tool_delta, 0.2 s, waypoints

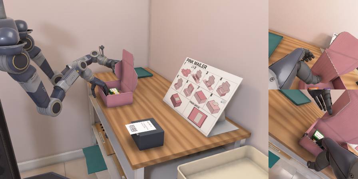R -224 551 1253, -2 100 0, 91 1 42, 44, tips 15 17 124, 22 77 126, 3 76 125, -13 76 122, -28 79 109. L -83 428 1372, 45 42 -78, -87 0 -50, 67, tips 15 -3 124, 21 -85 126, 4 -85 125, -13 -86 122, -28 -88 109. Base. Camera 1419, 0 38 93, 100 0 0

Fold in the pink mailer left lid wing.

R499498512504499500506t500500500i501507501m500504502r500500500l500500500 L500499501500500500499t503499501i500500500m500500500r500500500l500500499 B500500500
